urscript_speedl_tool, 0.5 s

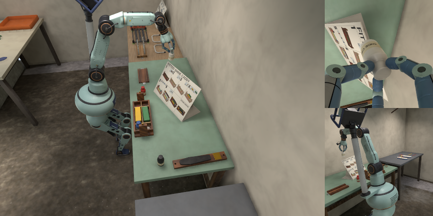R 63 747 1304, 34 94 2, 92 -33 -22, 23, tips 0 -16 144, 20 9 146, -19 8 146. Base. Camera 1139, 0 73 69, 100 1 0

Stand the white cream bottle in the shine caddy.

speedl(in_tool([-0.270, -0.036, -0.047, 0.04, -0.17, 0.43]), a=5)
rq_move(239)
set_thumb([0.000, 0.000, 0.000])
set_index([0.000, 0.000, 0.000])
set_middle([0.000, 0.000, 0.000])
set_base([0.000, 0.000, 0.000])
